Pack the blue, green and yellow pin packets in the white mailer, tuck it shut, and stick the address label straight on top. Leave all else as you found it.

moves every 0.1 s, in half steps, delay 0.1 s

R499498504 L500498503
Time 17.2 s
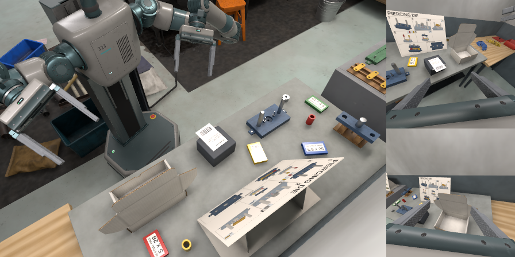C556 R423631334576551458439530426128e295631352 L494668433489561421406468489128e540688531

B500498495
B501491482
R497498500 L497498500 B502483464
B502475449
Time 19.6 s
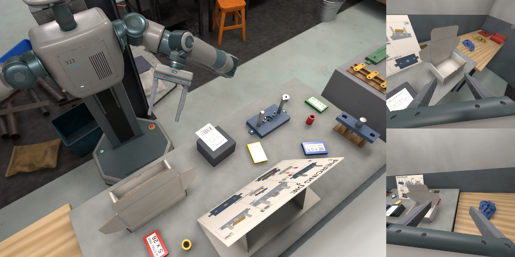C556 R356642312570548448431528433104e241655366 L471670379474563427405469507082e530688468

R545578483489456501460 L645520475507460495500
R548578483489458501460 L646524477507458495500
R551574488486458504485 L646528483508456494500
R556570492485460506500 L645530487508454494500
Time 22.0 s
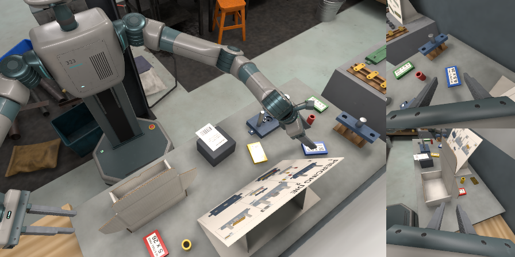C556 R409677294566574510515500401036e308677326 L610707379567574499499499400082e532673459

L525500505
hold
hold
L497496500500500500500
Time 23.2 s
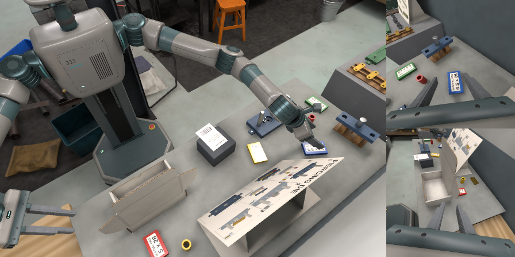C556 R409677294566574510515500401036e307677326 L615708380568573504506500400082e531669454

hold
L504518495500510500500
L509540489500518500500
L515560489500522500500
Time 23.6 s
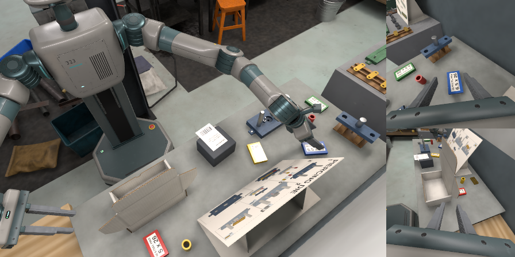C556 R408676294566574510515500401036e307677326 L615709379568573502503500400082e531669454

L517566488498518499500
L518560491498512499500
L515550494
L510532498
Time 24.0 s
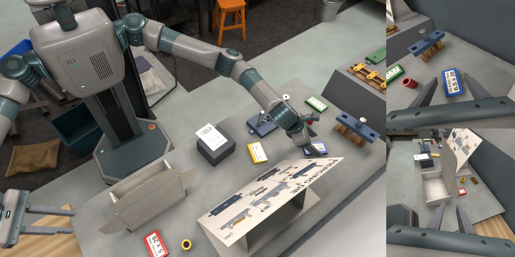C556 R409676294566574510515500401036e307677326 L618721377568573495493500400082e531674456

L504518501
hold
hold
hold
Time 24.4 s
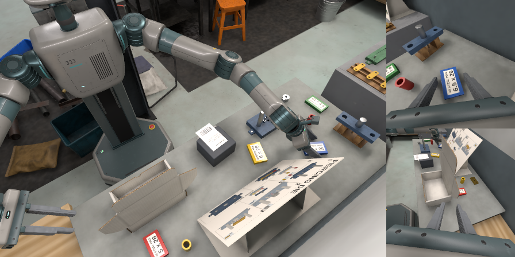C556 R408676294566574510515500401036e307677326 L619724377568573495493500400082e530676454

L499498502500500500465
hold
hold
hold
hold
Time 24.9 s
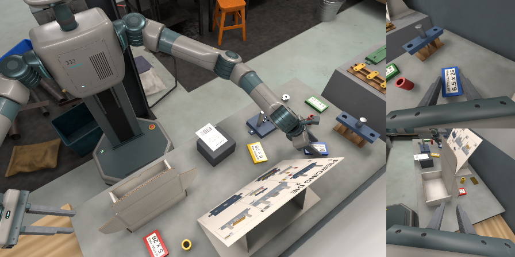C556 R408676294566574510515500401036e307677326 L620725377568573495493500400056e530675454

hold
hold
L497496503
L495494503
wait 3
L482472500500504500500
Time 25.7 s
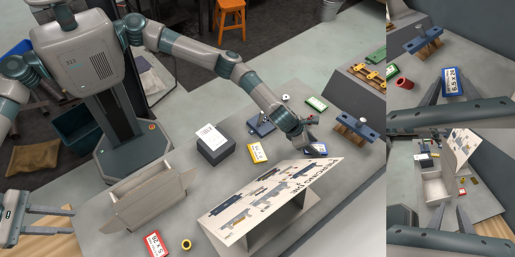C556 R409676294566574510515500401036e307677326 L619725377568573495493500400056e530676455

L462450499500510500500
L434426498500514500500
L412418497500518500500
L390422495500520500500
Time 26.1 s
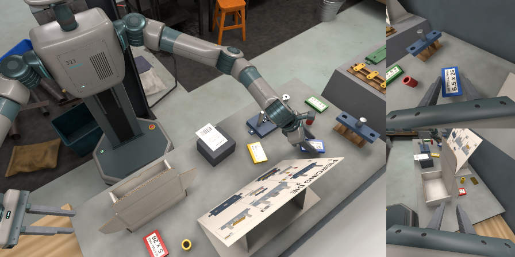C556 R409676294566574510515500401036e307677326 L612717377568573491487500401056e532674460

L379432493500520500500
L371448492500520500500
L367458489499520502500
L365466487500520503500
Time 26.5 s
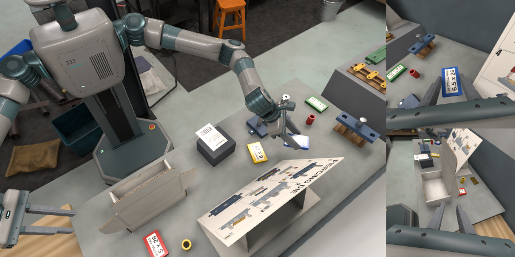C556 R408676294566574510515500401036e307677326 L592706375567573483475500403056e535672469

L363468483502520501500e502494501
L363470480502522501500
L363470478500522500500
L363472475500522500500
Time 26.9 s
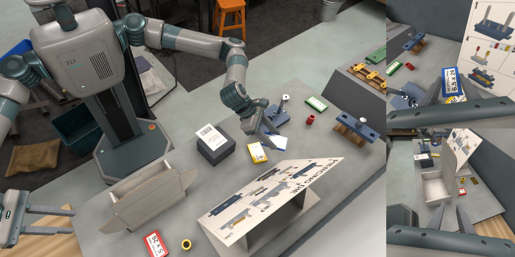C556 R408676294566574510515500401036e307677326 L569701372564573475463500407056e536672472

L363474475500522500500
L362478472500522500500
L361482474500520500500e491490454
L360486475502520501500e492474450
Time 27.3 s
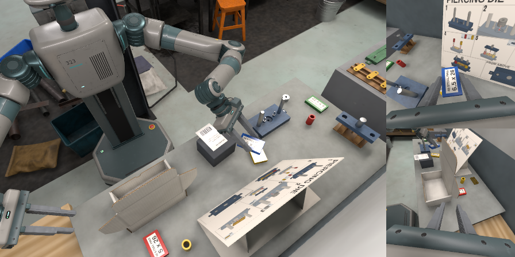C556 R408676294566574510515500401036e307677326 L545697367560573466451500413056e535672467

L360490478502520501500e492460447
R497498503 L360492478502522501500e492454447
L360496478500522500500e487452440
L360496475500522500500e480444429
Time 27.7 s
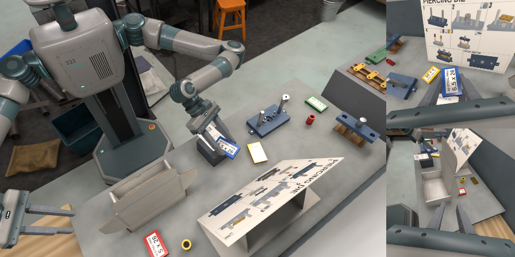C556 R408676294566574510515500401036e307677326 L522696363555573460441500419056e533666459

L360498472499520502500e474444422
L363498465500520503500e468448416
L365498459502520501500e460462407
L370498450500522500500e450458404
